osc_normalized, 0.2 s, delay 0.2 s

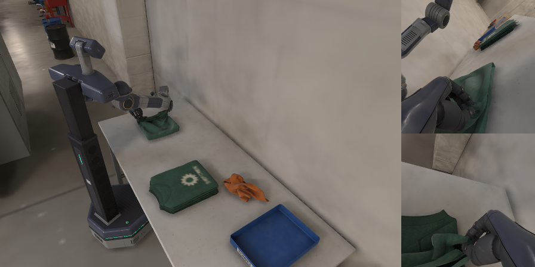R 617 -5 56, -19 -13 -97, 81 54 -22, 0, tips 15 44 122, 17 58 125, 3 56 124, -12 52 121, -27 53 109. L 389 86 57, 3 -43 -90, -5 90 -43, 0, tips 16 -47 121, 20 -61 126, 4 -57 125, -13 -53 122, -28 -55 109. Base. Camera -743 -1422 1231, 64 49 -59, 61 -79 -1

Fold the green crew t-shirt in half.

[0.006, 0.032, -0.038, -0.013, 0.021, 0.001, 1.00, 0.000, 0.000, 0.000, 0.000, 0.000, 0.000, 0.000, 0.000, 0.000, 0.000, 0.000, 0.000, 0.000, 0.000, 0.000, 0.015, 0.033, -0.034, -0.024, 0.009, -0.002, 1.00, 0.000, 0.000, 0.000, 0.000, 0.000, 0.000, 0.000, 0.000, 0.000, 0.000, 0.000, 0.000, 0.000, 0.000, 0.000, 0.000, 0.000, 0.000]
